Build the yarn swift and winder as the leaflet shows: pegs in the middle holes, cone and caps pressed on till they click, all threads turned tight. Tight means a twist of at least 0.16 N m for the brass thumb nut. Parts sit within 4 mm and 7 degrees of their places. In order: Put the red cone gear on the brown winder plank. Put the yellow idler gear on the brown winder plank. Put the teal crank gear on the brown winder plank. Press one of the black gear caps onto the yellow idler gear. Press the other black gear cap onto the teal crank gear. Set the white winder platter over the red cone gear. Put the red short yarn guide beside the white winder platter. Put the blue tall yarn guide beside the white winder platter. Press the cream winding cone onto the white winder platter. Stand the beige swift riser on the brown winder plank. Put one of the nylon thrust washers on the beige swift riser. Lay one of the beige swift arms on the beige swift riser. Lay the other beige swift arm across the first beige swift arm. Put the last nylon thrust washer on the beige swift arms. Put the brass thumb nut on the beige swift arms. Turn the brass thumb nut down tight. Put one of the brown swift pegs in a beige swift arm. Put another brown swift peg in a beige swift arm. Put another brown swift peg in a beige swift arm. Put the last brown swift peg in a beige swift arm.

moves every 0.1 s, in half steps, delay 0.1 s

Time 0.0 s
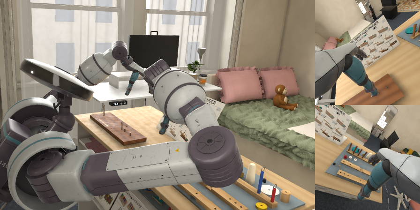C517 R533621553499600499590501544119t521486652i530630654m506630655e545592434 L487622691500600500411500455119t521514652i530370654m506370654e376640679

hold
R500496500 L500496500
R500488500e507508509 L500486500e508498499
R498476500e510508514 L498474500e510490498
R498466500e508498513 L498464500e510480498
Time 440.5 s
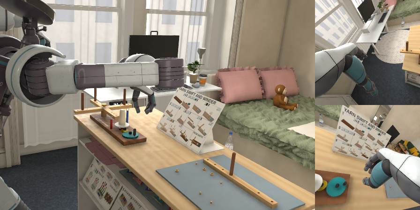C517 R495643669498600500598502521024t521536653i534580655m509580655e519568564 L331597772500600500482500402119t521514652i530370654m506370654e225540689

R590504429500510498500e491520401
R590508427498512500500
R592504429500512498500
R592508429500512500500
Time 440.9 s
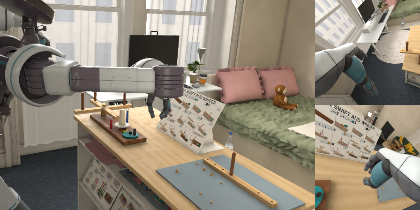C517 R515644654499600500599501512024t521536653i534580655m509580655e518571542 L331597772500600500482500402119t521514652i530370654m506370654e225540689

R592504429500512500500e480508420
R592502427500512498500e478504424
R590504427500512498500e477508430
R590504429500512498500e477506438
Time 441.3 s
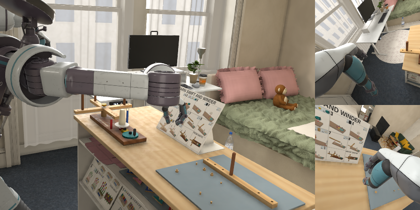C517 R534645639499600500600501504024t521536653i534580655m509580655e514574525 L331597772500600500482500402119t521514652i530370654m506370654e225540689

R592508429500512500500
R592506429500512498500
R592504427500512498500
R590504427500510498500
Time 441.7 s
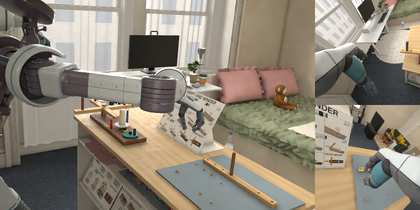C517 R554646624499600500600501495024t521536653i534580655m509580655e509576513 L331597772500600500482500402119t521514652i530370654m506370654e225540689

R592504429500510498500e485502469
R592504429500512498500e486498474
R592504429500512498500
R592504429500512498500
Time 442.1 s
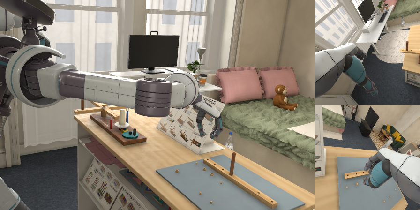C517 R571647611499600500599501488024t521536653i534580655m509580655e506577505 L331598772500600500482500402119t521514652i530370654m506370654e225540689

R590508429498512500500
R587506433500512498500
R574512443500510498500
R558516454500508498500e500498500
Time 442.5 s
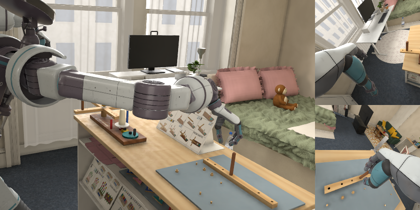C517 R592648595499600500598501479024t521536653i534580655m509580655e504578503 L331597772500600500482500402119t521514652i530370654m506370654e225540689

R535518473
R516514488
R502510498
R500504500
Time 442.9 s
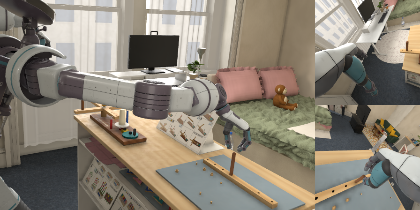C517 R599652589499600500597501476024t521536653i534580655m509580655e505578503 L331597772500600500482500402119t521514652i530370654m506370654e225540689

hold
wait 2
R500502502
R500510502
R500522500
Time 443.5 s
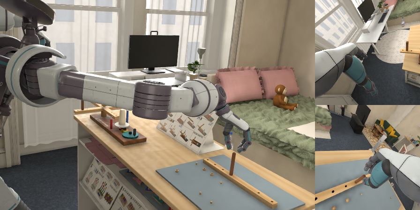C517 R599652590499600500597501476024t521536653i534580655m509580655e505579503 L331597772500600500482500402119t521514652i530370654m506370654e225540689

R500540500
R502556500
R502566500
R500568500
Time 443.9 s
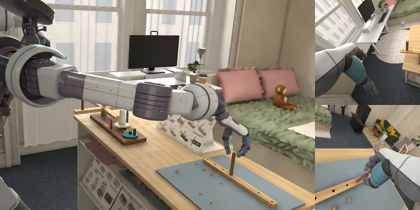C517 R599660590499600500597501476024t521536653i534580655m509580655e505580505 L331597772500600500482500402119t521514652i530370654m506370654e225540689

R500556502500500498500
R500540500
R500522498e503498507
R500510500
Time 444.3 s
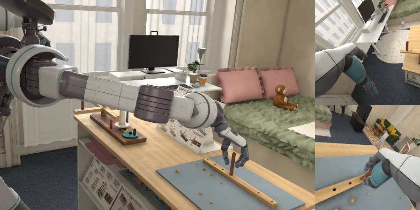C517 R599672590500600500597500476024t521536653i534580655m509580655e506583507 L331597772500600500482500402119t521514652i530370654m506370654e225540689

hold
hold
R500498500
Rt500504500i500497500m500496500
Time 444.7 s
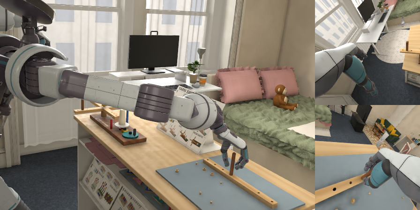C517 R599673590500600500597500476024t521536653i534580655m509580655e507582507 L331598772500600500482500402119t521514652i530370654m506370654e225540689

Rt500506500i500495500m500495500
Ri500495500m500495500
Rt500505500i500495500m500494500
Rt500504500i500495500m500494500
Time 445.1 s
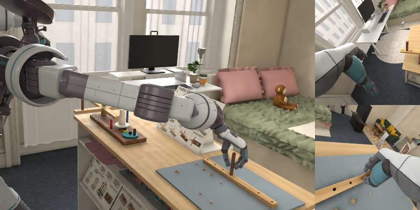C517 R599673590500600500597500476015t521540653i534576655m509575655e506582507 L331597772500600500482500402119t521514652i530370654m506370654e225540689

Rt500504500i500495500m500494500
Rt500499500i500495500m500499500
Ri500494500m500500499
Rt500502500i500498500m500498499
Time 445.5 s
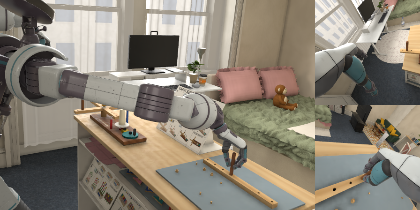C517 R599673590500600500597500476008t521542654i534570655m509571656e506582507 L331597772500600500482500402119t521514652i530370654m506370654e225540689

Rt500507498i499499499m500496498
Rt501511497i499499498m500494498
hold
Ri499497499
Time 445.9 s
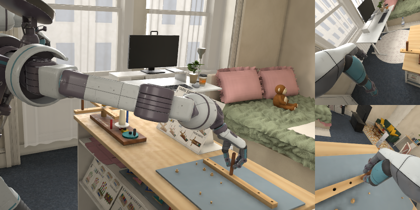C517 R599673590500600500597500476006t522543653i534569655m509570655e506582507 L331597772500600500482500402119t521514652i530370654m506370654e225540689

Rt500508498i499496499
hold
hold
R500498500t500509498m499495498
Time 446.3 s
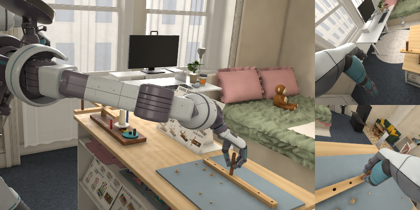C517 R599673590500600500597500476006t522543653i533569654m509570655e506582507 L331597772500600500482500402119t521514652i530370654m506370654e225540689

R500494500
R500482500
R497470504t500509497
R486460514500498500500
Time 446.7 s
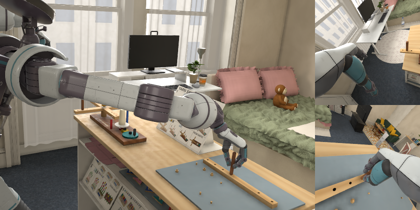C517 R599671590500600500597500476006t522544654i533569655m509570655e506582507 L331597772500600500482500402119t521514652i530370654m506370654e225540689

R469456528500496500500t500510497i499496499m500494498
R450462547500494500500
R433472564498492502500i499495498
R421478577498490502500t500511497e508490513
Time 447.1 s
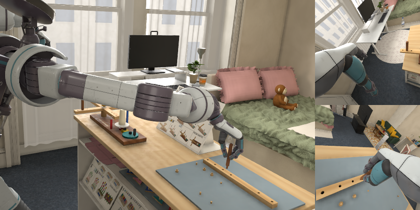C517 R593663595500600500598500479005t522544653i533570655m509570655e506581505 L331597772500600500482500402119t521514652i530370654m506370654e225540689

R419480580500488502500e511488520
R419480580500488502500e512492524
R417480580500488502500e514492528
R417482580500488502500e517492535
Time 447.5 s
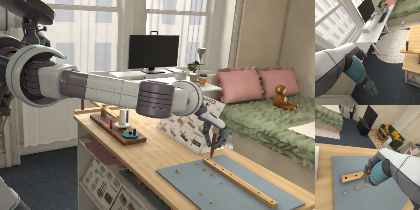C517 R576658611500600500599500487005t522544653i533569654m509570655e507579509 L331597772500600500482500402119t521514652i530370654m506370654e225540689

R417482580500490502500e518492539
R418480582500490500500e520490544
R419480580500488500500e519488547
R417482578500488502500e520490556
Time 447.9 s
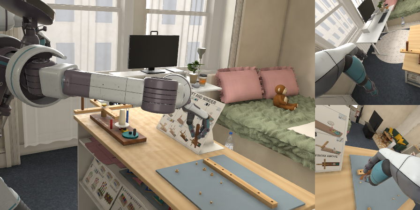C517 R558654628501600500600499495005t522544653i533569654m509570655e511577517 L331597772500600500482500402119t521514652i530370654m506370654e225540689

R417480580500490502500e521488562
R417484580500490502500e521490570
R419480580500488502500e519490570
R419480580500488502500e517488572
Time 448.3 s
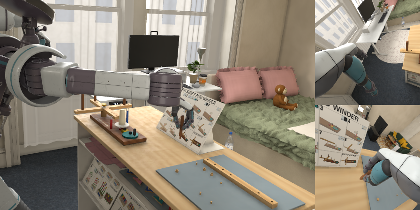C517 R543651642500600500600500501005t522544653i533569654m509570655e515575530 L331597772500600500482500402119t521514652i530370654m506370654e225540689

R417478580500488500500e516484579
R417480580500488500500e513486585
R417484580500488502500e511490587
R418476582500490502500e508486588
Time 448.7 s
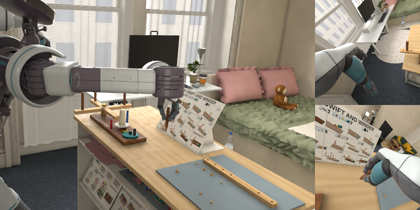C517 R523646661500600500599500511005t522544653i533569654m509570655e519573546 L331598772500600500482500402119t521514652i530370654m506370654e225540689

R417482580500490502500t499510497m499494497e503486596
R419480580500488500500e499486595
R419480580500488500500e495486596
R417484578500490500500e493490596
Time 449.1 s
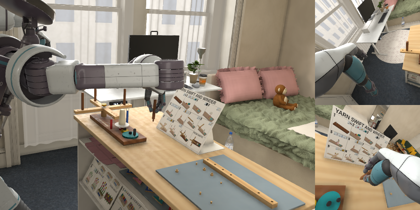C517 R505641678500600500598500519005t521544653i533569654m509570655e519569566 L331597772500600500482500402119t521514652i530370654m506370654e225540689

R417478580502488500500e487486595
R417480580500488502500e483488597
R417480578500490502500e476488600
R417482578500490500500e472488599
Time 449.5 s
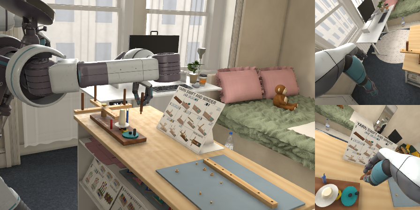C517 R488638695500600500596501527005t521544653i533569654m508570655e516567587 L331597772500600500482500402119t521514652i530370654m506370654e225540689

R417482580502488500500e469490594
R417492578502488500500e465496594
R421504577502488500500e461502591
R426524573500490500500e460512589
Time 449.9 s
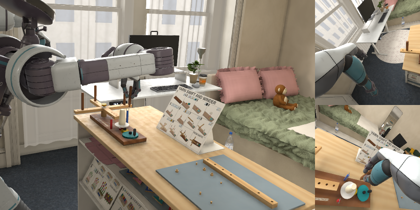C517 R472635709499600500594501534005t521544653i533569654m508570655e510565608 L331597772500600500482500402119t521514652i530370654m506370654e225540689

R431540568500490500500e461524581
R438548557502492500500e465530569
R450546549502492500500e469528556
R462538537e475524543
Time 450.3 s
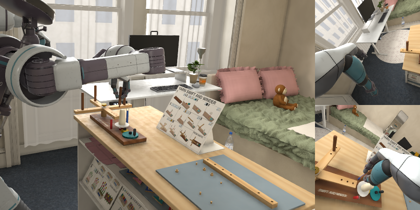C517 R455642726500600499591501541005t521544653i533569654m508570655e501569625 L331598772500600500482500402119t521514652i530370654m506370654e225540689

R472528526502496500500e481518529
R481526515e487516520
R491524509502498500500
R495522505
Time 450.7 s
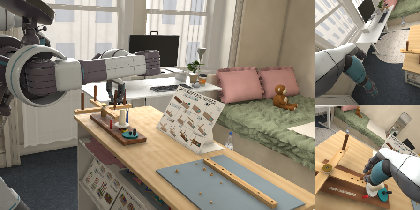C517 R448649732499600499590501544005t521544653i533569654m508570655e497573632 L331597772500600500482500402119t521514652i530370654m506370654e225540689

R498516502
R500510500
Rt498511497i500496499
R500502500
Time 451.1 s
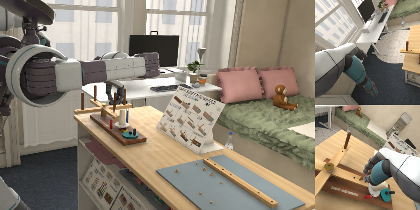C517 R448652732499600500590501544005t521544653i533569654m508570655e496575633 L331597772500600500482500402119t521514652i530370654m506370654e225540689

hold
hold
hold
hold
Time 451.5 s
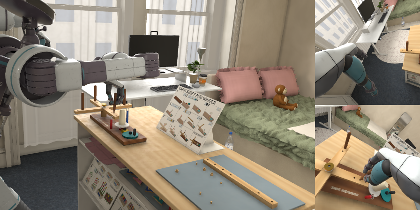C517 R448652732499600500590501544004t520545653i534568654m509571655e496575633 L331597772500600500482500402119t521514652i530370654m506370654e225540689

R500502498
R498506498
R498508498500500498500
R498508500t501510497m500493497
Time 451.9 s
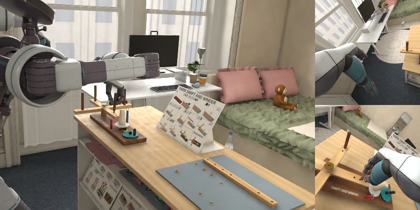C517 R448653732499600500590501544004t520545653i534568654m508571655e496576633 L331597772500600500482500402119t521514652i530370654m506370654e225540689

R500508500
R500508500
R500508500
R500510500
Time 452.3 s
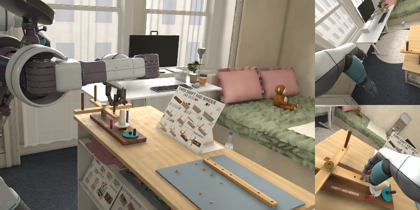C517 R447655732500600500590500544004t521545653i534568654m509571655e496577633 L331597772500600500482500402119t521514652i530370654m506370654e225540689

R500510500
R500510500
R500510500
R500510500
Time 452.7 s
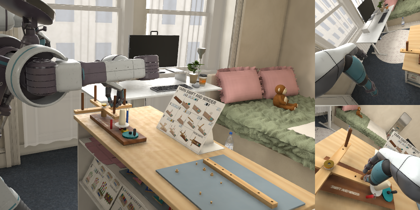C517 R447657732500600500590500544004t521545653i534568654m509571655e496578634 L331597772500600500482500402119t521514652i530370654m506370654e225540689

R500508500
hold
hold
hold
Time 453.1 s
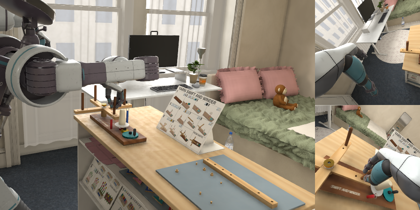C517 R447658732500600500590500544004t521545653i534568654m509571655e496579634 L331597772500600500482500402119t521514652i530370654m506370654e225540689

Rt500505498i499498499m500496498
Rt500501500i500499500m500499500
Rt500499500i500501500m500501500
Rm500501500
Rt500499500i500502500m500501500
Ri500502500m500502500
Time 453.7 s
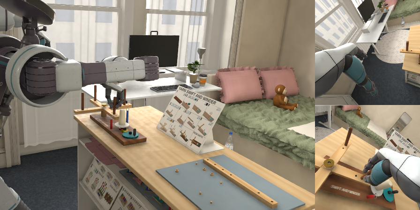C517 R447658732500600500590500544008t521543654i534569654m509572655e496579634 L331597772500600500482500402119t521514652i530370654m506370654e225540689

Rt500497500i500503500m500503500
Ri500503500m500503500
Rt500499500
Rt501501500
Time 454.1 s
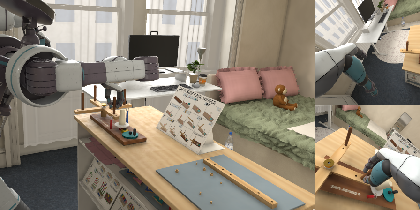C517 R447658732500600500590500544013t520540654i534573654m509575655e496579634 L331597772500600500482500402119t521514652i530370654m506370654e225540689

Ri499501500m500499499
Rm500499499
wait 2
R500490500t500497500i500503500m500503500e500488500
R500478500t500494500i500507500m500507500e500482498
R500456500t500491500i500510500m500510500e503472494
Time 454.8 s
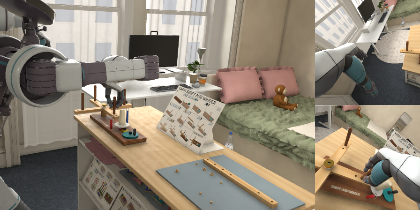C517 R448657732500600500590500544015t521540654i533576654m509576654e496579634 L331597772500600500482500402119t521514652i530370654m506370654e225540689

R500436500t500489500i500511500m500511500e503462494
R501418496t500489500i500510500m500510500e504454490
R502414486e507452483
R508416465e517454466
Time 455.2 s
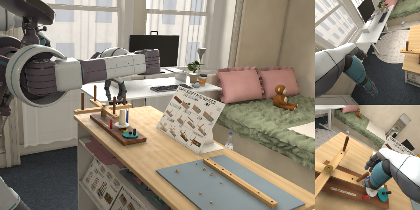C517 R448643732500600501590499544041t521527654i533589654m509589654e496571632 L331597772500600500482500402119t521514652i530370654m506370654e225540689

R515428442e528460450
R520434422e535462435
R522438408498500502500e539462421
R522442400e538466415
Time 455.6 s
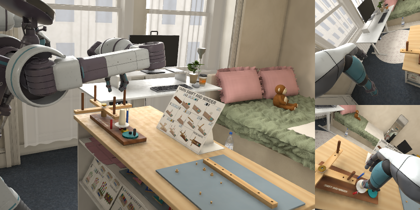C517 R451628719500600501590499544045t521525654i533590654m509591654e502562622 L331597772500600500482500402119t521514652i530370654m506370654e225540689

R522442400e534466412
R523442402e530466410
R521446406
R519460420
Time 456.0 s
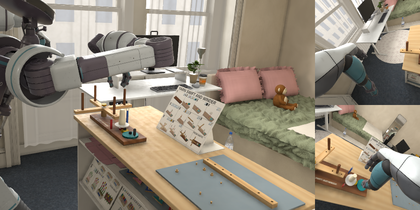C517 R456616698500600501590500545045t521525654i533590654m509591654e509555604 L331598772500600500482500402119t521514652i530370654m506370654e225540689

R516476438
R510494461
R504504485498500502500
R500508498
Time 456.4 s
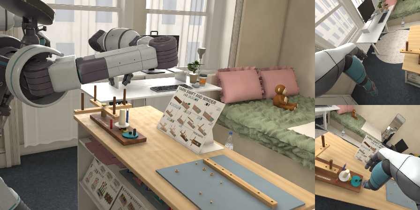C517 R459611686500600501590500544045t521525654i533590654m509591654e513553591 L331597772500600500482500402119t521514652i530370654m506370654e225540689

hold
R500502500
hold
hold
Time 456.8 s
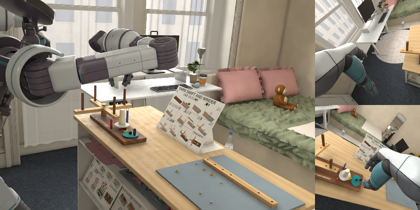C517 R458612686499600500590501544045t521525654i533590654m509591654e513554590 L331597772500600500482500402119t521514652i530370654m506370654e225540689

hold
hold
hold
hold
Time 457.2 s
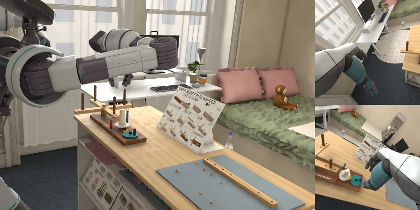C517 R459612686499600500590501544045t521525654i533590654m509591654e513554590 L331597772500600500482500402119t521514652i530370654m506370654e225540689

hold
hold
hold
hold
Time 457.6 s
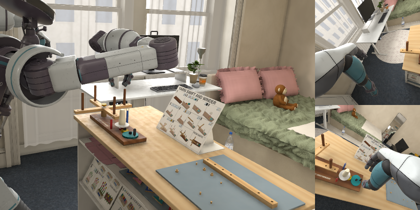C517 R459612686499600500590501544045t521525654i533590654m509591654e513554590 L331597772500600500482500402119t521514652i530370654m506370654e225540689

done
